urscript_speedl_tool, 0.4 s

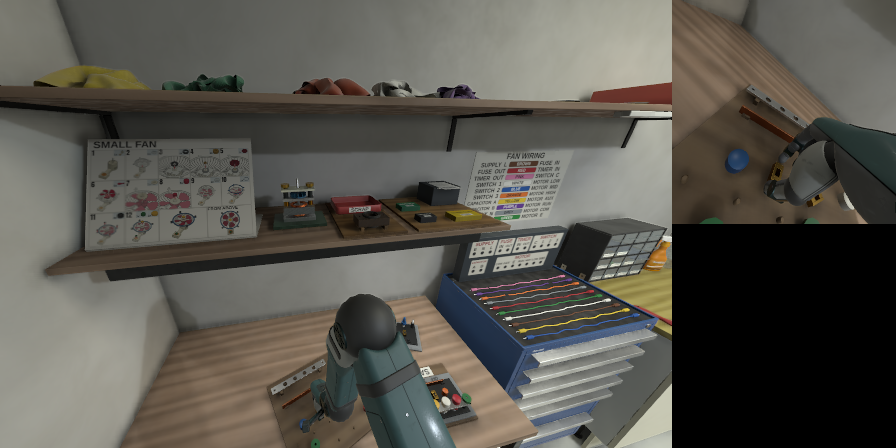R -60 847 447, -7 100 -2, -36 0 93, 18, tips 15 23 125, 15 69 126, 7 44 73. Base. Camera 872, 0 39 92, 100 0 0

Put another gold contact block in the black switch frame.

speedl(in_tool([0.000, -0.008, 0.000, 0.01, -0.07, -0.08]), a=5)
rq_move(221)
set_thumb([0.001, 0.016, 0.001])
set_index([0.000, -0.016, 0.000])
set_middle([0.000, 0.000, 0.000])
set_base([0.000, 0.000, 0.000])
